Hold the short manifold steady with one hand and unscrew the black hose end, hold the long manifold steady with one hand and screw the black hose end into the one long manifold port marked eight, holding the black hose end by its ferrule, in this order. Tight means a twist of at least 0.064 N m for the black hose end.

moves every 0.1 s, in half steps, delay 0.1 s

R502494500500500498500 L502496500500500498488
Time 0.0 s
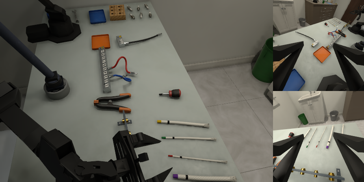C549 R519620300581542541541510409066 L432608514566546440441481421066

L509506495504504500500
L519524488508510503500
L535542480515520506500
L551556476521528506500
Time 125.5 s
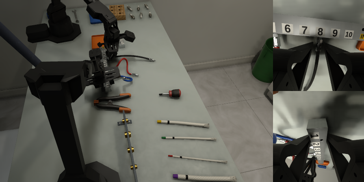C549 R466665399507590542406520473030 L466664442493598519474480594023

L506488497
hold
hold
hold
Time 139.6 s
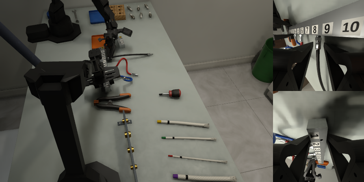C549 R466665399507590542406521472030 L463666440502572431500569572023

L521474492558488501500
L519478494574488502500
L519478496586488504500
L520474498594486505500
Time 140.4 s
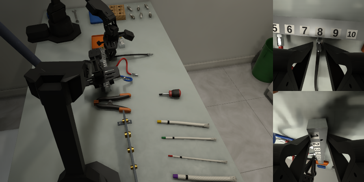C549 R466665399507590542406521472030 L465665442494599509476490596023

L506486499544492503500
hold
hold
hold
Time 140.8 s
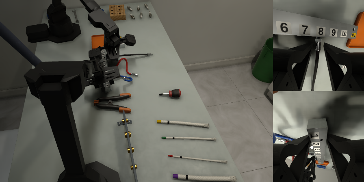C549 R466665399507590542406521472030 L466664442490594534472465590023

hold
L505490493498500498477
hold
hold
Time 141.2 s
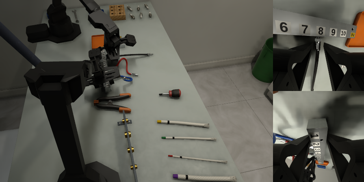C549 R466665399507590542406521472030 L466664442490594534472465589014

hold
L504488496496502498500
L504480496479504492500
L505472494459510487500
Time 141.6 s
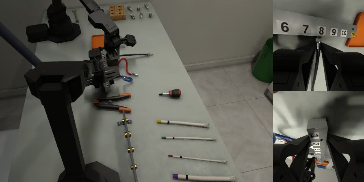C549 R466665399507590542406521472030 L466664442491594533473466590010

L503474494432516482500
L501476492414520480500
L499480492402522479500
L497482490398522476500
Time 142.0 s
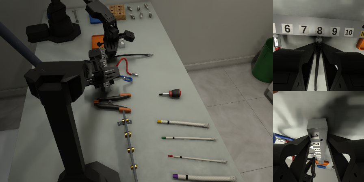C549 R466665399507590542406521472030 L465665442498600494482505598010

L495486491402520477500
L495490493408516479500
L493494493419512485500
L491498493433510490500
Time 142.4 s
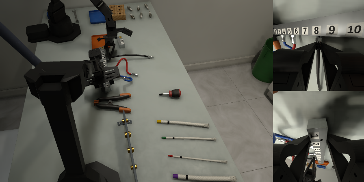C549 R466665399507590542406521472030 L464665440502584446498554584010

L493500495452506495500
L494500495472502499513
hold
hold
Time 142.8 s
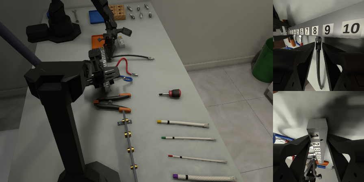C549 R466665399507590542406521472030 L463666440502572431502569572023

hold
hold
L508488499508496499500
L518478498525492497500
L523476497548488499500
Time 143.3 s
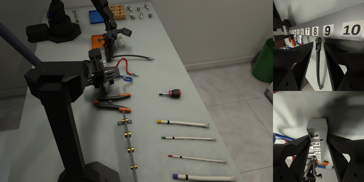C549 R466665399507590542406521472030 L462666440502574432499568574023

L521474492564488501500
L517476494578488505500
L517476496588488504500
L518476500594486507500
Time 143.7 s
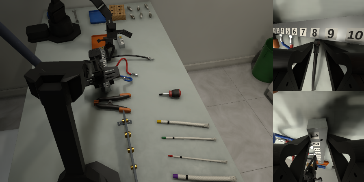C549 R466665399507590542406521472030 L464666440499595468484531594023

L516482504600484509500
L515482506596484509500
L512484503582486507500
L508486499560490505500
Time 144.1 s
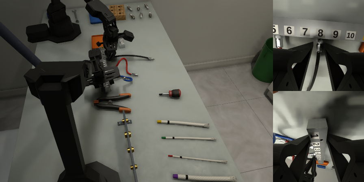C549 R466665399507590542406521472030 L465665442493599514475485596023

L506488497534494502500
L506488497516498500477
hold
L505490494
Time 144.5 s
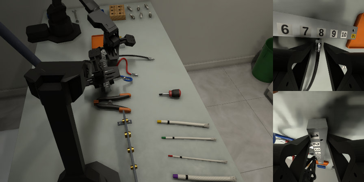C549 R466665399507590542406521472030 L465664442490594534472465590017

hold
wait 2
L505486494491502495500
L507478495471506491500
L507474493445512484500
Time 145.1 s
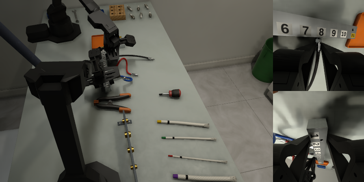C549 R466665399507590542406521472030 L465664442491595531473467591010

L505476493422518481500
L503480490408522477500
L501482490400524477500
L499484492400522477500
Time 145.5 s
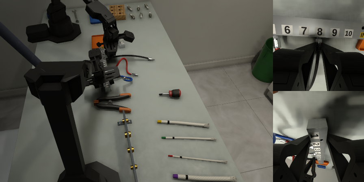C549 R466665399507590542406521472030 L465665441498600496482504598010

L497490494404518479500
L496494496413514482500
L494498495425510487500
L494500497441508491500
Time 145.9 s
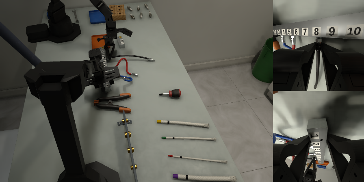C549 R466665399507590542406521472030 L463665440502585447497553585010

L496500498460504497500
L500498500478500499513
hold
hold
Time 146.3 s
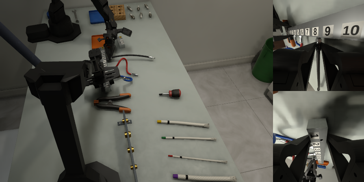C549 R466665399507590542406521472030 L463666440502572431502569572020

L500498500
L502496500502498500500
L510484499516494498500
L518476498534490498500
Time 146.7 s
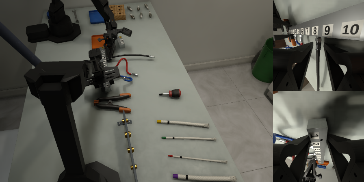C549 R466665399507590542406521472030 L463666440502572431500569572023

L521474494554488500500
L519476494570488502500
L517478496582488505500
L519474496590488504500
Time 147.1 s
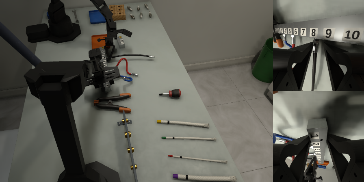C549 R466665399507590542406521472030 L463667441500590457487543589023

L518478500598486507500
L516484504600484509500
L514484504590484508500
L510484501574486506500
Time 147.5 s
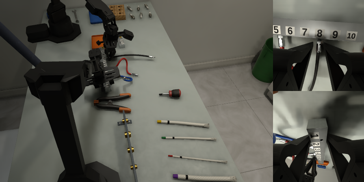C549 R466665399507590542406521472030 L465665442495600507476492597023

L508486499548492503500
L504488496526496501500
hold
L505490494
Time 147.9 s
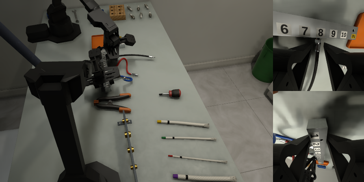C549 R466665399507590542406521472030 L465664442490594533472466590023

hold
hold
L505490494498500498477
hold
hold
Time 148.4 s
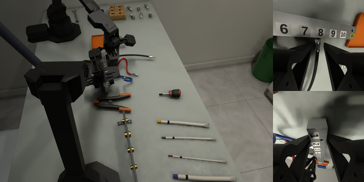C549 R466665399507590542406521472030 L465664442490594534472465589019

hold
hold
hold
L506486497493502495500
L506478497479504492500
